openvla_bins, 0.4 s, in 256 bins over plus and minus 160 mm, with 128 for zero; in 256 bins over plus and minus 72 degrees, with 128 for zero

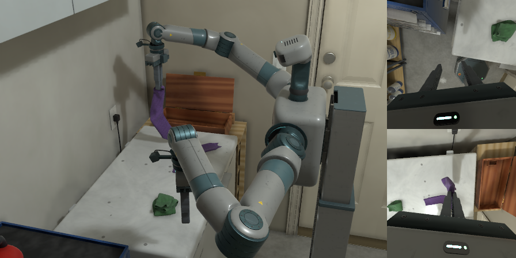R -161 -197 1938, 1 89 46, 48 -41 78, 4. L -25 255 1290, 2 89 46, -4 -46 89, 63. Base. Camera 1854, -2 -89 -45

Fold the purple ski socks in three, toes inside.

202 118 129 128 128 128 1 128 128 128 128 128 128 125 128 128 128
